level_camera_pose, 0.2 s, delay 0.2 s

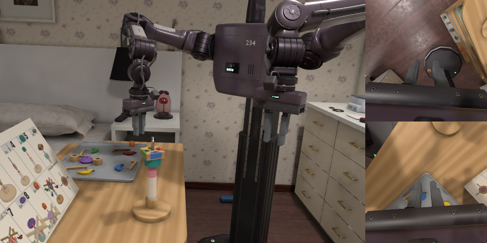R -144 304 1003, 0 100 0, -64 0 -77, 16. L 234 212 685, 0 100 0, -77 0 63, 26. Base. Camera 520, 1 25 97, 100 -4 0
R464576501500600500436500423016 L559553421500600500423500563026 B500500500

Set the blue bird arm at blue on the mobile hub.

R458594517500600500409500459016
